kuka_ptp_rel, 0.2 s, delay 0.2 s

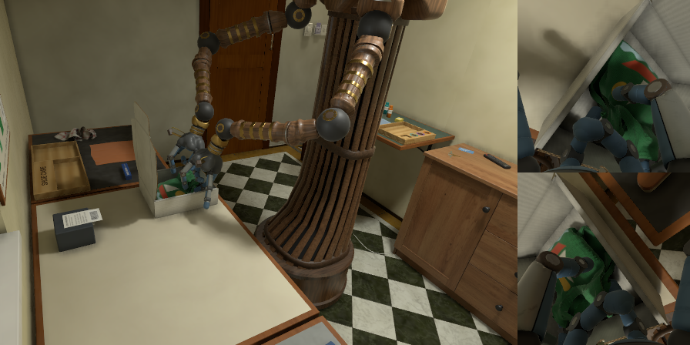R joints 32 71 -124 91 38 -47 -94, 725 -84 832, 42 13 -90, -90 -3 -43, 32, tips 0 -35 179, 146 0 157, 0 17 179, 26 0 113. L joints 38 53 -105 90 31 -60 -115, 726 61 833, 42 -12 -90, 90 -4 43, 29, tips 0 32 177, 146 0 157, 0 -17 179, 26 0 113. Torso joints 504. Base. Camera 1173 1208 1568, -49 -74 -47, -86 51 9

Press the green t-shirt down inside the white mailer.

R: PTP_REL {A1 0.56, A2 0.21, A3 -0.09, A4 1.41, A5 -0.53, A6 -0.73, A7 0.60}
R: GRIP(32.3)
L: PTP_REL {A1 0.92, A2 0.05, A3 -0.48, A4 1.50, A5 -0.34, A6 -0.71, A7 0.37}
L: GRIP(29.8)
